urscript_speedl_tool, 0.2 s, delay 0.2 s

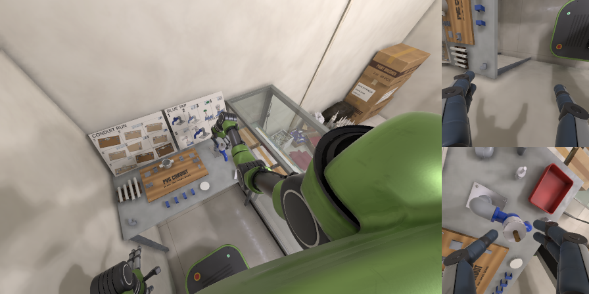R 6 832 634, 15 99 -8, 87 -17 -46, 58, tips 0 -38 145, 12 37 147, -12 37 147. L -295 789 3, -21 90 38, 43 43 -79, 126, tips 0 75 145, 12 -74 147, -12 -74 147. Camera 983, 0 80 60, 100 0 0

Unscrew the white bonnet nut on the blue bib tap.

speedl(in_tool([0.001, -0.002, 0.005, 0.00, 0.00, 0.00]), a=5) # right
rq_move(167) # right
set_thumb([0.000, 0.015, 0.000]) # right
set_index([0.000, -0.014, 0.000]) # right
set_middle([0.000, -0.014, 0.000]) # right
speedl(in_tool([0.000, 0.000, 0.000, 0.00, 0.00, 0.00]), a=5) # left
rq_move(0) # left
set_thumb([0.000, 0.000, 0.000]) # left
set_index([0.000, 0.000, 0.000]) # left
set_middle([0.000, 0.000, 0.000]) # left
